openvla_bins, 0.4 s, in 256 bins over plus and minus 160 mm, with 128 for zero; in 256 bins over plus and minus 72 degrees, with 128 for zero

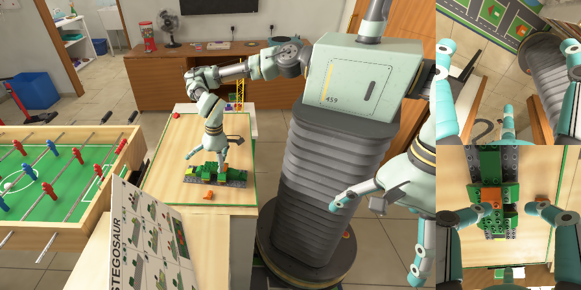R -5 70 871, 5 78 62, -66 50 -57, 104, tips 0 -34 147, 30 17 147, -98 57 126. L 287 139 394, 5 78 62, -84 -31 45, 142, tips 0 82 147, 71 -41 147, -71 -41 147. Base. Camera 708, -5 -78 -62

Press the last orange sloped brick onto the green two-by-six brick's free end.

102 177 112 128 131 131 188 128 128 128 128 128 128 128 128 128 128 128 128 128 128 128 255 128 128 128 128 128 128 128 128 128 128 128 128
